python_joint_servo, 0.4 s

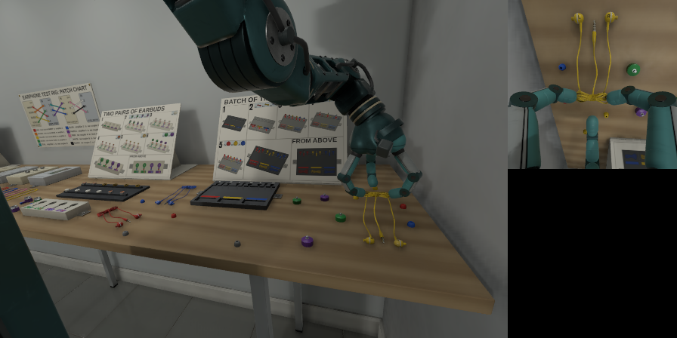R joints -48 33 57 -42 -92 -82, 457 303 45, 7 2 -100, -64 77 -3, 44, tips 0 -34 140, 28 16 137, -21 12 135. Torso joints 744. Base. Camera 216 -126 255, -1 96 -30, 100 -2 -10
arm.servo_j([-0.839, 0.567, 0.997, -0.728, -1.613, -1.423])
arm.gripper.move(0.044)
arm.move_thumb(0.000, -0.034, 0.140)
arm.move_index(0.028, 0.016, 0.137)
arm.move_middle(-0.021, 0.012, 0.135)
torso.move(0.744)
base.move(0.000, 0.000, 0.000)

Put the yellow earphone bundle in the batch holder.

arm.servo_j([-0.825, 0.500, 1.308, -0.749, -1.787, -1.602])
arm.gripper.move(0.029)
arm.move_thumb(0.000, -0.030, 0.139)
arm.move_index(0.023, 0.013, 0.136)
arm.move_middle(-0.022, 0.012, 0.134)
